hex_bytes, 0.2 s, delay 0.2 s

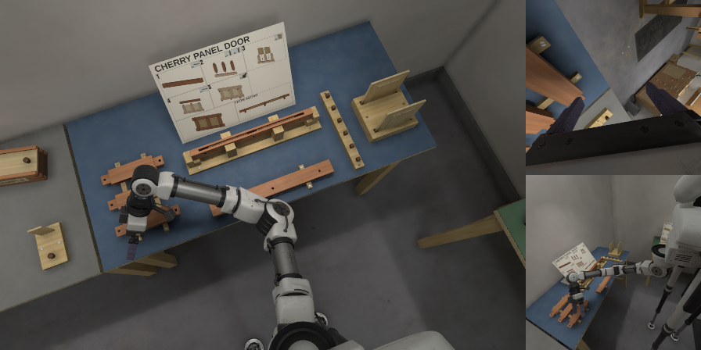R -378 1096 125, -34 74 -58, 19 -55 -81, 110. Base. Camera 1228, 0 96 28, 100 0 0

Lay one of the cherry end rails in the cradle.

7F77687DD918848737000800800800
